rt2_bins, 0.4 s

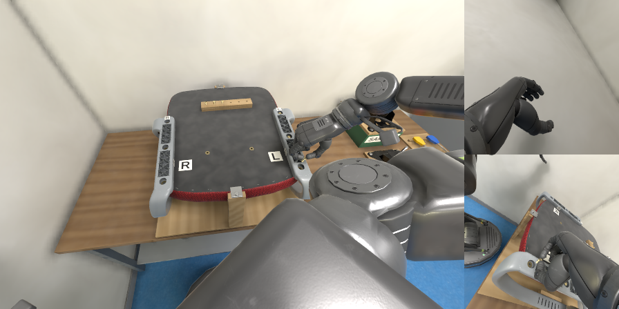R 144 -420 305, 1 0 -100, 66 75 0, 0, tips 18 35 106, 19 55 108, 7 45 64, -10 42 58, -22 41 53. L 444 277 353, 96 -8 -29, -30 -23 -93, 60, tips 15 -9 124, 21 -84 125, 4 -84 125, -13 -85 121, -28 -87 109. Base. Head -43 50. Camera 45 -53 709, 47 -44 -77, -68 -73 0

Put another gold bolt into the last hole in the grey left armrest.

0 126 128 123 128 128 128 255 128 128 128 128 128 128 128 128 128 128 128 128 128 128 128 129 128 128 128 128 128 96 128 128 128 128 128 128 128 128 128 128 128 128 128 128 128 128 128 128 128 128
